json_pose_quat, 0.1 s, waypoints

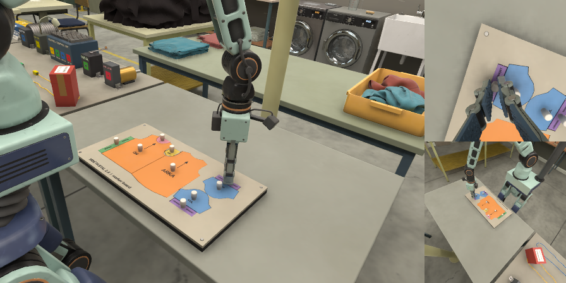R 412 -213 30, 0 -1 -100, -81 -58 1, 12. Base. Camera -113 -548 498, 68 51 -52, 63 -77 7
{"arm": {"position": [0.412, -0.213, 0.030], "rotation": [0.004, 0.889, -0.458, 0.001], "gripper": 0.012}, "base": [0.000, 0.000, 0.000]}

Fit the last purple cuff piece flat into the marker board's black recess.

{"arm": {"position": [0.413, -0.213, 0.030], "rotation": [0.004, 0.889, -0.457, -0.006], "gripper": 0.022}, "base": [0.000, -0.001, 0.001]}
